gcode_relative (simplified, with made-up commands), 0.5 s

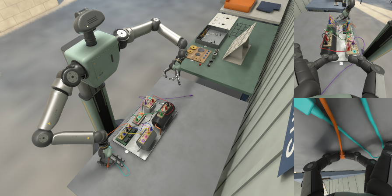R 377 -395 -3, 35 -36 -87, 81 58 8, 9, tips 0 -15 128, 23 102 130, 0 11 130, -23 100 131. L 421 324 245, -7 -87 -49, -100 9 -2, 22, tips 0 21 129, 23 -102 129, 0 -19 130, -23 -98 133. Base. Camera 905 -640 1247, -38 54 -75, 84 55 -4

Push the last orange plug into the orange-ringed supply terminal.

T1 G91 G1 X0.0 Y0.0 Z0.0 A0.0 B0.0 C0.0 S0.0
T1 M100 (thumb) 0.0 2.0 -1.3
T1 M100 (index) 0.0 -4.1 2.8
T1 M100 (ring) 0.0 -4.2 3.6
T2 G91 G1 X0.0 Y0.0 Z0.0 A0.0 B0.0 C0.0 S21.4
